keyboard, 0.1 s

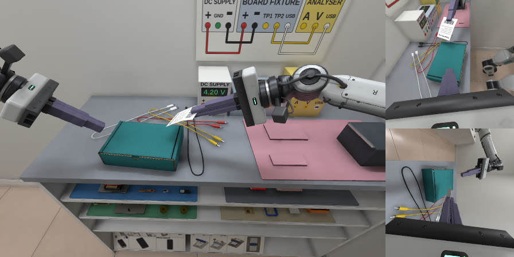R 11 276 384, -89 42 19, -38 -90 19, 0. L -251 301 352, 68 71 17, 24 0 -97, 0. Base. Camera 1278, 0 66 75, 100 0 0

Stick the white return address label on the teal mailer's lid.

R> a15 f4 s3 q4 j1 x1
